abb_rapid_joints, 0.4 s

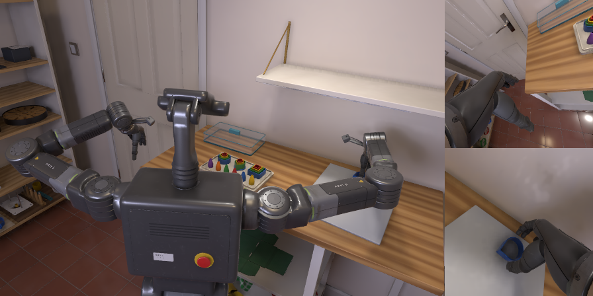R joints 113 75 -111 65 82 -54 23, 522 -654 48, 0 0 -100, 87 -49 0, 70, tips 15 4 125, 24 88 125, 6 89 126, -10 41 66, -22 39 60. L joints 104 68 -78 123 74 -84 55, 447 270 136, 0 0 -100, -100 0 0, 96, tips 15 12 123, 21 -106 124, 4 -106 125, -13 -107 122, -28 -104 102. Torso joints 253. Base. Camera -617 -131 758, 87 5 -49, 8 -100 2
T_ROB_R: MoveAbsJ [113.1,75.1,-111.3,64.6,82.2,-54.2,22.5], vmax, fine, tool0;
T_ROB_R: g_MoveTo 69.8;
T_ROB_R: Set_thumb [15.3,3.7,124.7];
T_ROB_R: Set_index [24.2,87.8,125.4];
T_ROB_R: Set_middle [6.3,89.2,125.6];
T_ROB_R: Set_ring [-10.3,40.7,66.2];
T_ROB_R: Set_little [-21.8,38.7,59.8];
T_ROB_L: MoveAbsJ [103.8,68.3,-78.0,123.4,74.0,-84.0,54.9], vmax, fine, tool0;
T_ROB_L: g_MoveTo 96.0;
T_ROB_L: Set_thumb [15.1,12.0,123.1];
T_ROB_L: Set_index [21.1,-105.7,124.2];
T_ROB_L: Set_middle [4.0,-106.2,125.3];
T_ROB_L: Set_ring [-12.5,-106.9,121.5];
T_ROB_L: Set_little [-28.1,-104.4,102.2];
Set_torso [252.6];
Set_base [0.0,0.0,0.0];

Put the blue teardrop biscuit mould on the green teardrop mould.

T_ROB_R: MoveAbsJ [111.2,75.0,-113.0,64.5,82.9,-51.0,23.3], vmax, fine, tool0;
T_ROB_R: g_MoveTo 53.9;
T_ROB_R: Set_thumb [15.3,10.1,124.7];
T_ROB_R: Set_index [24.2,80.1,125.4];
T_ROB_R: Set_middle [6.3,80.4,125.6];
T_ROB_R: Set_little [-21.5,38.7,59.8];
T_ROB_L: MoveAbsJ [103.5,68.3,-78.2,123.4,73.7,-83.7,54.9], vmax, fine, tool0;
Set_torso [254.6];
Set_base [-0.1,0.0,0.0];
